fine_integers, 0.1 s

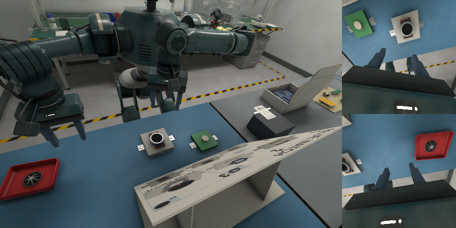R 426 -368 122, 0 1 -100, 0 -100 -1, 53. L 401 -83 139, 1 0 -100, -48 -88 0, 70. Base. Camera 752 -258 470, -63 36 -69, 42 90 9
42559,-36796,12217,-31342,74,-43,5299,40115,-8273,13876,30428,-7738,107,7015,0,0,0

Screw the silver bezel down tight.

42564,-36809,12211,-31348,76,-44,5299,39287,-7562,14592,30476,-7757,-77,7015,0,-1,-1
